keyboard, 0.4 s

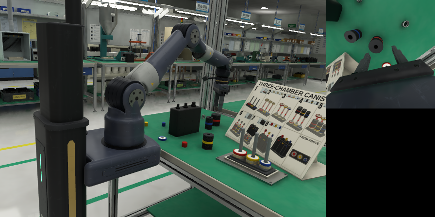R 309 312 1328, -2 100 -1, -8 1 100, 65. Base. Camera 413, 2 25 97, 100 -7 0

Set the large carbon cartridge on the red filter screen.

> d1 f2 w11 e2 l1
